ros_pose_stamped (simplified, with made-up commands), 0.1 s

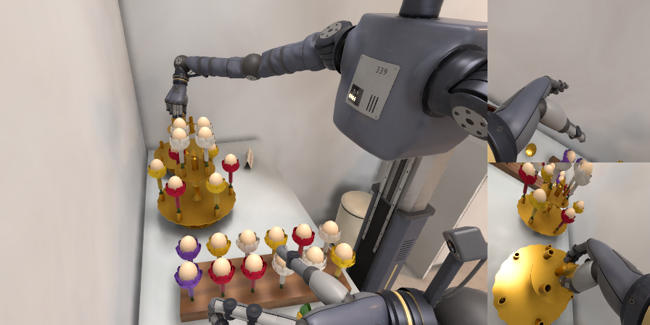R 508 -578 230, 0 1 -100, 42 91 0, 30, tips 15 24 124, 23 70 126, 7 69 125, -10 40 65, -21 39 59. L 479 322 407, 54 -83 -16, -84 -53 -10, 96, tips 15 12 123, 21 -106 124, 4 -106 125, -13 -107 122, -28 -104 102. Base. Camera 554 507 691, -24 -81 -53, -96 26 3
right_pose: {position: {x: 0.5079, y: -0.5778, z: 0.2304}, orientation: {x: -0.213, y: -0.977, z: -0.003, w: 0.001}}
right_gripper: {position: 0.0301}
right_thumb: {thumb_x: 0.0147, thumb_y: 0.0242, thumb_z: 0.1244}
right_index: {index_x: 0.0234, index_y: 0.0697, index_z: 0.1257}
right_middle: {middle_x: 0.0066, middle_y: 0.0691, middle_z: 0.1250}
right_ring: {ring_x: -0.0102, ring_y: 0.0402, ring_z: 0.0655}
right_little: {little_x: -0.0214, little_y: 0.0390, little_z: 0.0592}
left_pose: {position: {x: 0.4792, y: 0.3223, z: 0.4069}, orientation: {x: 0.650, y: -0.396, z: 0.587, w: 0.278}}
left_gripper: {position: 0.0960}
left_thumb: {thumb_x: 0.0150, thumb_y: 0.0120, thumb_z: 0.1231}
left_index: {index_x: 0.0211, index_y: -0.1056, index_z: 0.1242}
left_middle: {middle_x: 0.0040, middle_y: -0.1062, middle_z: 0.1253}
left_ring: {ring_x: -0.0126, ring_y: -0.1069, ring_z: 0.1215}
left_little: {little_x: -0.0281, little_y: -0.1044, little_z: 0.1022}
base: {forward: 0.0000, left: 0.0000, turn_left: 0.000}

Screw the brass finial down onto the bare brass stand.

right_pose: {position: {x: 0.5072, y: -0.5786, z: 0.2313}, orientation: {x: -0.179, y: -0.984, z: 0.001, w: 0.004}}
right_gripper: {position: 0.0300}
right_thumb: {thumb_x: 0.0148, thumb_y: 0.0241, thumb_z: 0.1244}
right_ring: {ring_x: -0.0103, ring_y: 0.0397, ring_z: 0.0651}
right_little: {little_x: -0.0211, little_y: 0.0391, little_z: 0.0591}
left_pose: {position: {x: 0.4788, y: 0.3224, z: 0.4071}, orientation: {x: 0.649, y: -0.396, z: 0.587, w: 0.279}}
base: {forward: -0.0001, left: 0.0000, turn_left: 0.000}
